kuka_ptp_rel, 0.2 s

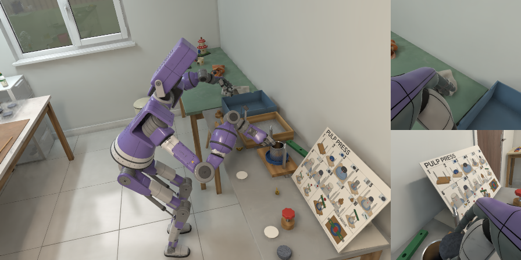R joints 76 29 -36 117 7 -101 109, 615 -156 159, 58 35 -74, 51 -86 0, 31, tips 15 15 124, 15 77 125, 6 45 63, -10 42 56. L joints -5 60 49 120 42 -66 92, 455 520 142, 60 -22 -77, -34 -94 0, 96, tips 15 12 123, 21 -106 124, 4 -106 125, -13 -107 122. Torso joints 353. Base. Camera 396 -1320 998, -10 84 -54, 99 4 -12

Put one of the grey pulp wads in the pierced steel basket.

R: PTP_REL {A1 1.97, A2 -3.32, A3 -2.02, A4 -7.29, A5 -1.79, A6 4.55, A7 -0.37}
R: GRIP(15.9)
L: PTP_REL {A1 -0.03, A2 -0.07, A3 0.10, A4 0.07, A5 0.02, A6 -0.04, A7 -0.05}
